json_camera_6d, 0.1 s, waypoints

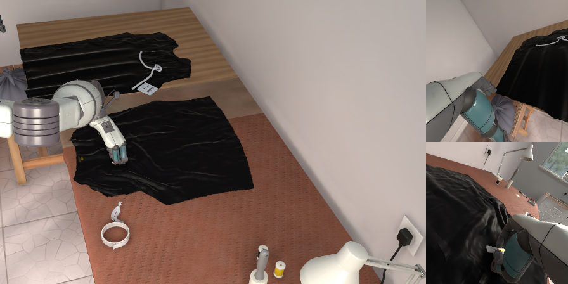R -344 64 1871, -2 77 64, 57 53 -63, 0, tips 24 45 133, 27 72 136, 8 54 93. L -870 -412 2042, -7 76 65, -29 61 -74, 119, tips 22 14 152, 30 -130 154, 6 -130 154. Camera 1289, 7 -76 -65
{"right": {"position": [-0.344, 0.064, 1.871], "rotation": [0.825, -0.346, 0.448, 0.565, 0.534, -0.629], "gripper": 0.000, "thumb": [0.024, 0.045, 0.133], "index": [0.027, 0.072, 0.136], "middle": [0.008, 0.054, 0.093]}, "left": {"position": [-0.870, -0.412, 2.042], "rotation": [0.954, 0.242, -0.178, -0.292, 0.607, -0.740], "gripper": 0.119, "thumb": [0.022, 0.014, 0.152], "index": [0.030, -0.130, 0.154], "middle": [0.006, -0.130, 0.154]}}

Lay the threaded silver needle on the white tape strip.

{"right": {"position": [-0.343, 0.063, 1.871], "rotation": [0.825, -0.346, 0.448, 0.565, 0.534, -0.629], "gripper": 0.000, "thumb": [0.024, 0.044, 0.133], "index": [0.027, 0.072, 0.136], "middle": [0.008, 0.054, 0.092]}, "left": {"position": [-0.870, -0.412, 2.042], "rotation": [0.954, 0.241, -0.178, -0.291, 0.606, -0.740], "gripper": 0.119, "thumb": [0.022, 0.014, 0.152], "index": [0.030, -0.130, 0.154], "middle": [0.006, -0.130, 0.154]}}
